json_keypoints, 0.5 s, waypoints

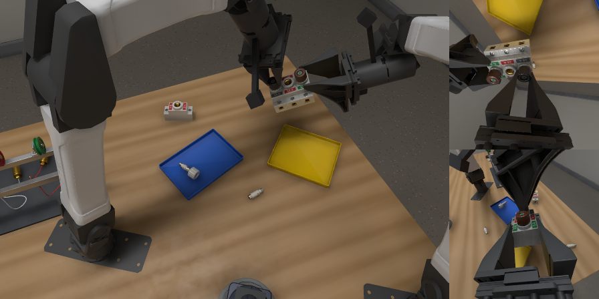R 420 -43 973, -22 91 -35, 96 27 10, 45. L 404 22 964, 38 -35 -86, 14 94 -32, 21. Camera -72 20 1400, 55 12 -83, 21 -98 0
{"right": {"points": [446.8, -152.1, 1015.4, 389.4, -51.6, 970.0, 451.3, -34.2, 976.4]}, "left": {"points": [358.2, 63.3, 1067.0, 406.4, 41.3, 957.4, 400.6, 2.3, 970.5]}}

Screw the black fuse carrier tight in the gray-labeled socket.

{"right": {"points": [446.8, -152.1, 1015.5, 394.2, -50.3, 970.5, 446.5, -35.5, 976.0]}, "left": {"points": [370.1, 80.4, 1062.3, 419.3, 29.8, 963.5, 386.7, 12.1, 963.3]}}
